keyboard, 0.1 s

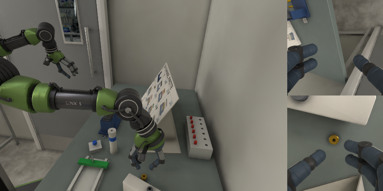R 14 458 365, -8 100 2, -98 -8 20, 26, tips 0 -22 146, 12 21 147, -12 21 147. L -400 333 855, 53 85 1, -77 48 42, 50, tips 0 34 146, 12 -33 147, -12 -33 147. Base. Camera 533, 1 47 88, 100 -2 0

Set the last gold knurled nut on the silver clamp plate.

R> s1
